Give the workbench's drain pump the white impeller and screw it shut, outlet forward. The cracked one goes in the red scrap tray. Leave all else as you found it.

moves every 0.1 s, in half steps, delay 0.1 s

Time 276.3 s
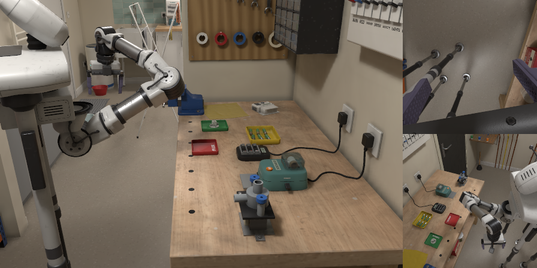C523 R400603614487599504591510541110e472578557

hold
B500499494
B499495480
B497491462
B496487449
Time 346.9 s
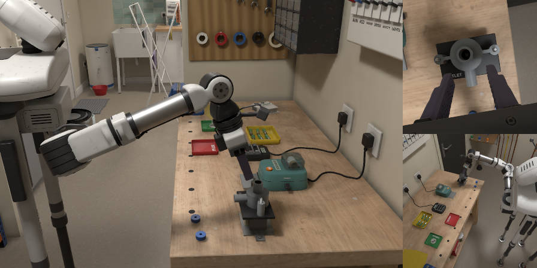C523 R529610453533594501507499400044e426585435

hold
hold
R498500499500500500500
R500504500
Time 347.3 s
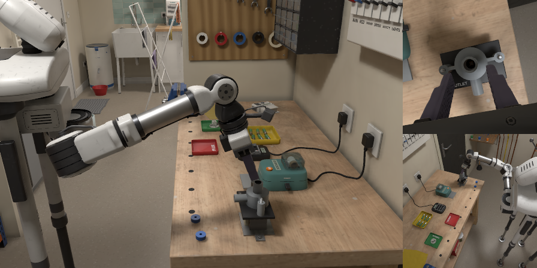C523 R531611454535594501502501400044e428586435

R505520499
R512538500
R513546501499500502500
R513542501
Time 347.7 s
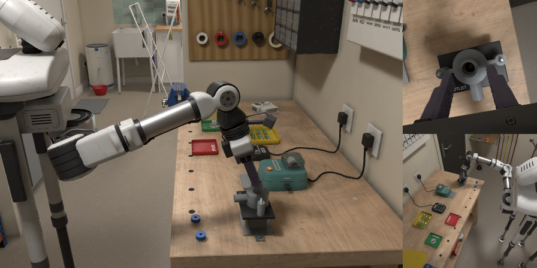C523 R533616454535594501502501400044e428588434

R512532500
R509522501
R504512500
hold
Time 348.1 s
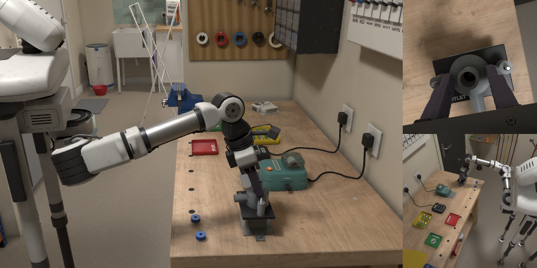C523 R535622454534594501502500400044e430591434

hold
R500500500500500500460
R500500500500500500460
R500500500500500500460
hold
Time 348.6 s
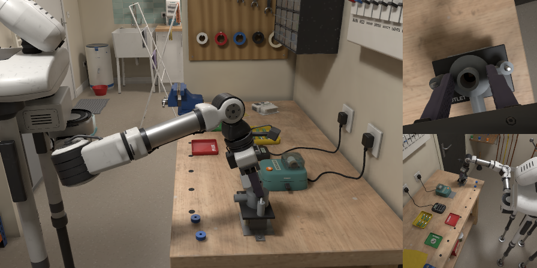C523 R535622454534594501502500400041e430591434

R500500500500500500466
hold
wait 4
R500480500
R500460500
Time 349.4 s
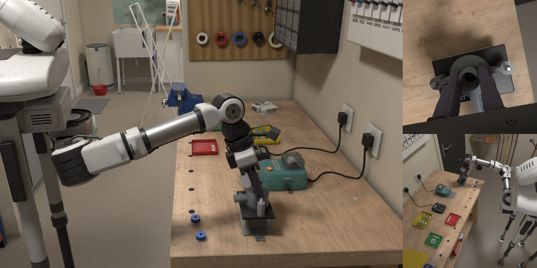C523 R535622454534594501502500400024e430591434

R500448500
R499448502
R497444505
R493440512500502500500
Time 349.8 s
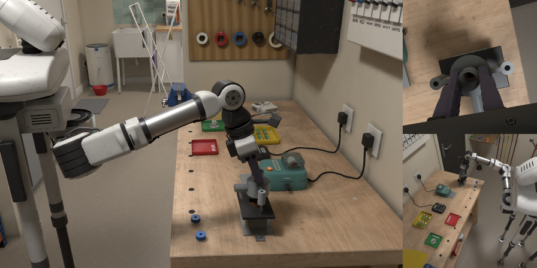C523 R535613454534594501502500400024e431586436

R477450530500504500500
R460466551500506500500e486492496
R444488569500508500500e482510487
R435510580500510500500e476510486
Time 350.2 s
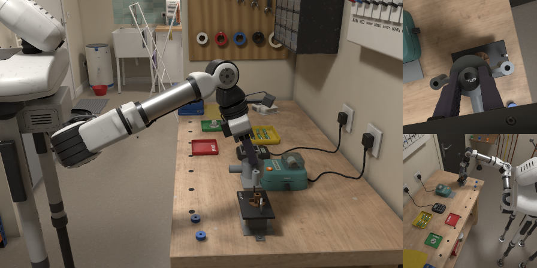C523 R531603460535594500500500400024e430582438

R433532584500510500500
R436548578500510500500
R446570566502512501500
R457590551502512501500
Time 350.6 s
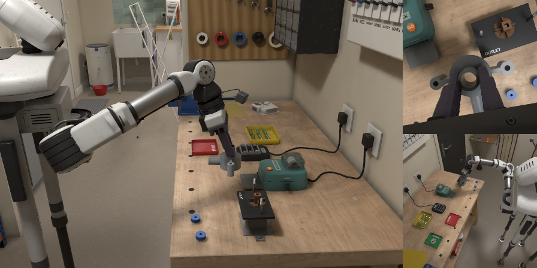C523 R517608477535594497492499400024e424583435

R471602536502510501500
R482604522500508500500
R492590509
R498570503500502500500
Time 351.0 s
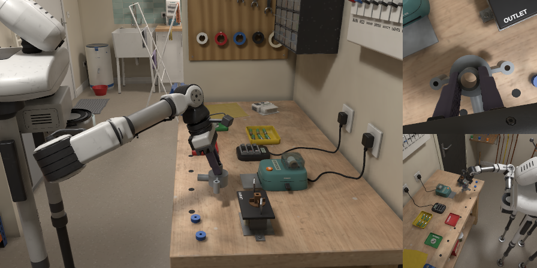C523 R511628486535594494485500401024e422588432

R500544500
R500526500500500500520
hold
hold
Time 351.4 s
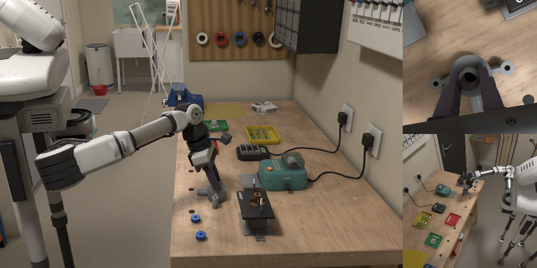C523 R510639486535594494484500401024e422592431

hold
R500502500
hold
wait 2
R493480500
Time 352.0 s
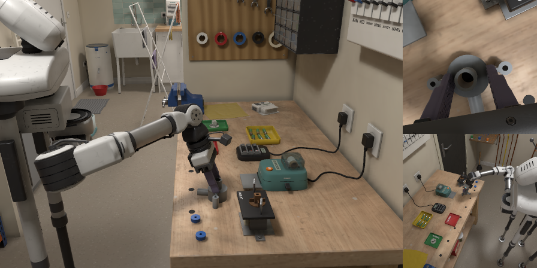C523 R510639486535594494484500401044e422592431

R485456502500500500488
R479430499
R479416492500498500500
R494416475502494501500
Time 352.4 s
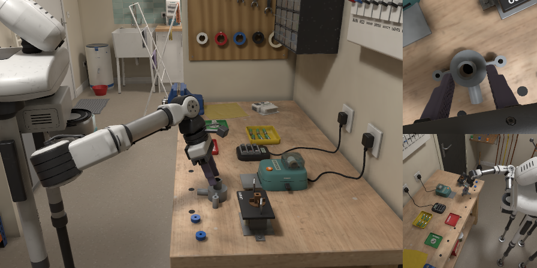C523 R508631486535594494484500401044e420589431

R512428461501490503500
R536450440499488502500
R553468427500488500500
R565486420500488500500
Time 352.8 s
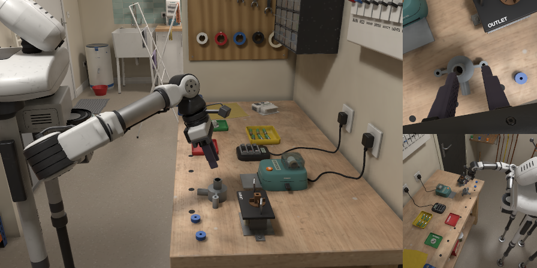C523 R510616478534594497490500401032e418586432

R569496420500486500500
R569504425498488499500
R564510433498490499500
R549518450498492499500
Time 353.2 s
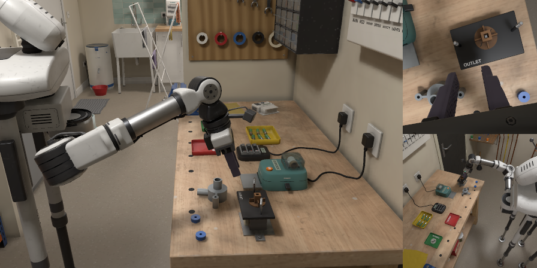C523 R523614462534594500499501400032e424589432

R532520470
R517512487
R507504497
hold
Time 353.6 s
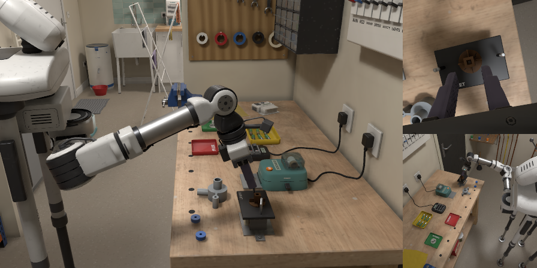C523 R531618454534594501503500400032e428592433

hold
R506520501500498500500
R512536503
R515542502
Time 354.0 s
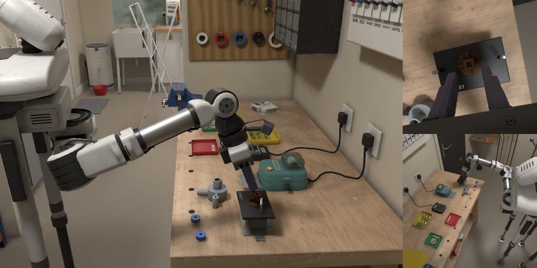C523 R532620454534594501504500400032e428593433

R513536501
R511530502
R509522501
R504512500
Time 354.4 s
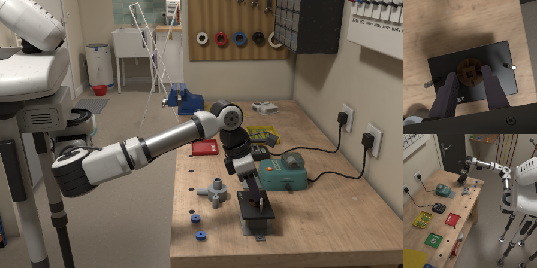C523 R534628455534594501504500400032e430597432

hold
hold
R500500500500500500468
hold
hold
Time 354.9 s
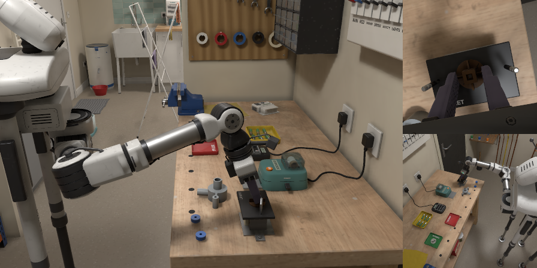C523 R535629455534594501504500400032e430597432

hold
hold
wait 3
R500484500
R500468500
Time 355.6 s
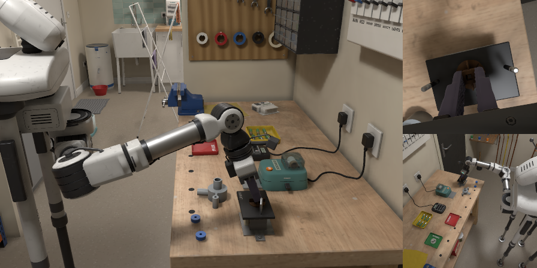C523 R535629454534594501504500400015e430597432

R500450500
R499434502
R500416504
R497410510501498498500
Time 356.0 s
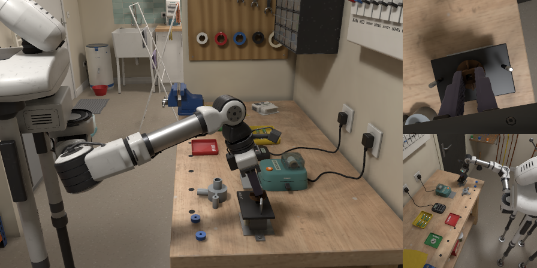C523 R535621455534594501504500400015e432593434

R493414524
R487420541500496500500
R479442567500494500500
R475468588499492502500
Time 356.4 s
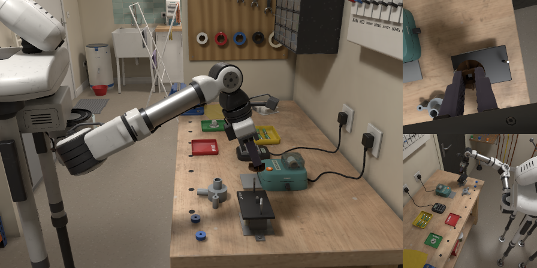C523 R533603459535594502506500400015e433584438

R471498599499492502500e508494507
R469518605500490500500
R467530606502490501500
R467532606502488501500
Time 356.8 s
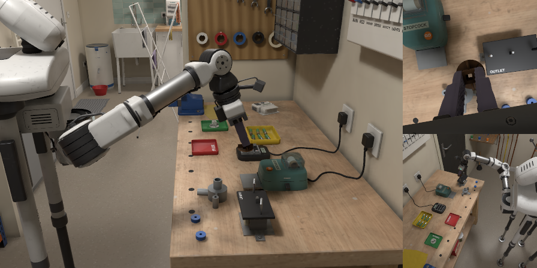C523 R528601479534594504512500401015e434582439

R468532607502488501500
R468534607500488500500
R468534607500488500500e532502517
R467532606502488501500e550524518
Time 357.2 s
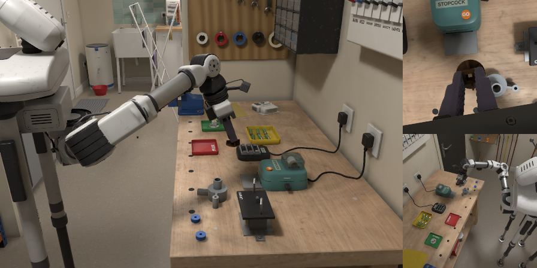C523 R521607502534594506520500402015e438581441

R467532606502488501500e556526524
R469534605500488500500e551510531
R468532607500488500500
R467530606501488498500
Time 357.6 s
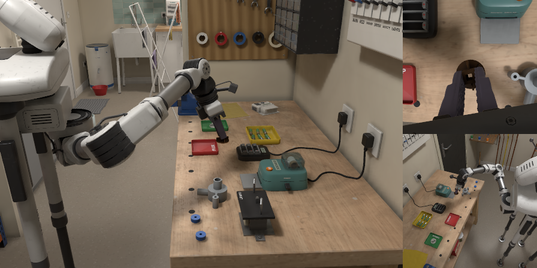C523 R515615525533594509528500404015e448585446

R467532606503488499500e550498549
R468532607502490501500e566522556
R468534607500490500500e570524566
R470536604501492498500
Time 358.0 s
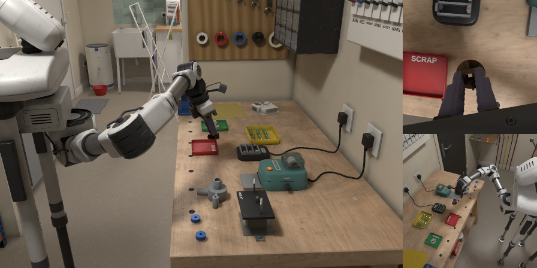C523 R508621547532594513536500407015e460585457

R469538598501494498500
R471540590500494500500
R480538565
R489532538
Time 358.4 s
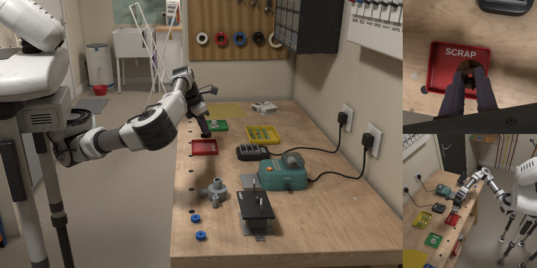C523 R502629568532594514541499409015e471585471

R495518516
hold
hold
hold
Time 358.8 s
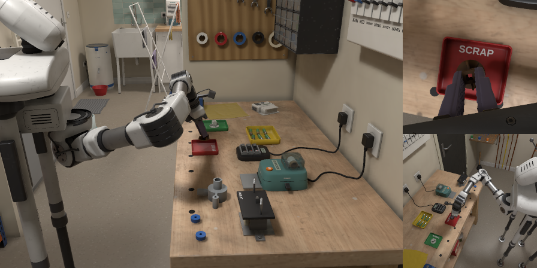C523 R501634573532594514541500409015e474586475

R500500500
R500502500
R501518498
R504534498
R503542499
R500540500500498500500
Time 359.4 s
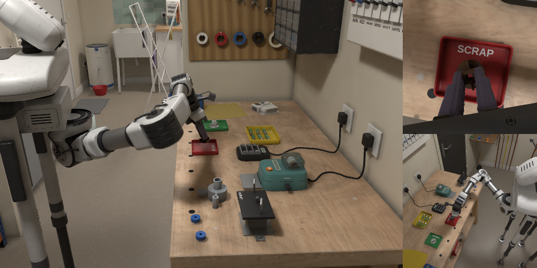C523 R501637573532594514541500409015e474587475

R500530500
R501518498501500498517
R500508500
R500504500500500500500
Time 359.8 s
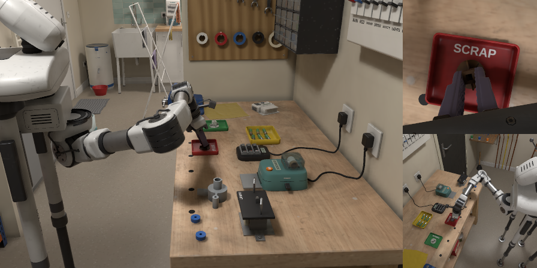C523 R501644573532593515542500409015e475590475

hold
R500502500
hold
hold
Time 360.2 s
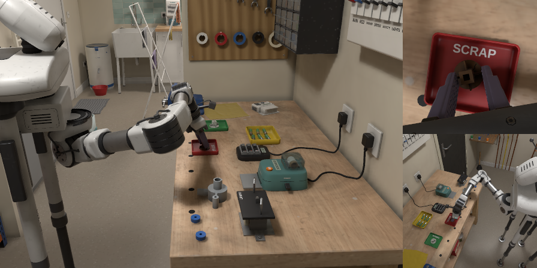C523 R501644573532593515542500409032e475590474

hold
R493480496
R486460496500500500503
R484448504500500500503
R488452521500500500503
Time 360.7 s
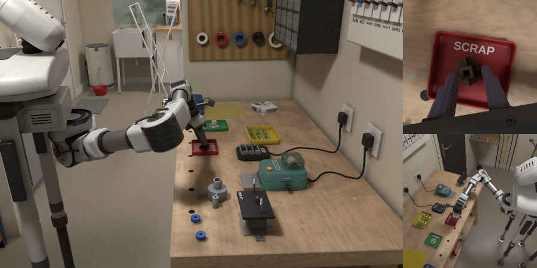C523 R500640572532593515542500409032e474588474

R496460549500500500503e525500552
R505470578500502500503e540516580
R509482597e538508600
R513490603e526494604
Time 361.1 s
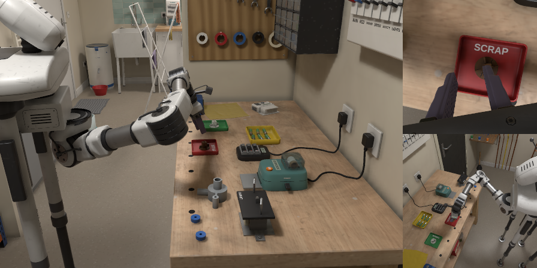C523 R499631582532593515541500409035e478587484

R515492607501500498500e519492605
R518496606
R518498606504502498500
R519500605
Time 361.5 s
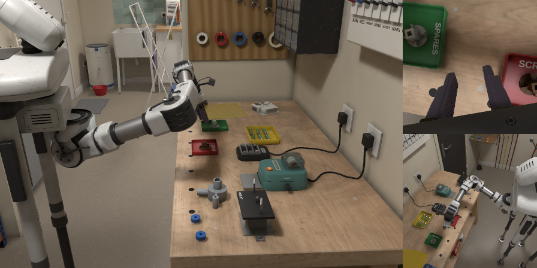C523 R502630604533594514541499409035e483586506

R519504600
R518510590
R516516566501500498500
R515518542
